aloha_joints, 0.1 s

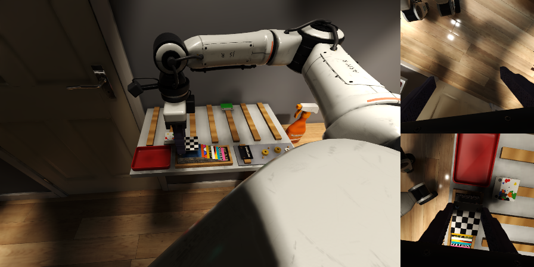R joints 98 52 -93 114 -85 91 9, 416 -218 90, 0 0 -100, 80 -60 0, 55. L joints 136 50 -112 104 121 -97 51, 405 245 254, 0 0 -100, 0 100 0, 128. Torso joints 361. Base. Head -40 46. Camera 131 -52 461, 53 -45 -72, -65 -76 0
[2.371, 0.864, -1.951, 1.818, 2.113, -1.698, 0.891, 1.00, 1.708, 0.903, -1.628, 1.983, -1.475, 1.584, 0.152, 0.43, 0.361, 0.000, 0.000, 0.000, -0.706, 0.801]

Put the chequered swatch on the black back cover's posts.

[2.371, 0.864, -1.951, 1.818, 2.114, -1.698, 0.891, 1.00, 1.698, 0.905, -1.632, 1.986, -1.485, 1.574, 0.152, 0.35, 0.361, 0.000, 0.000, 0.000, -0.705, 0.801]
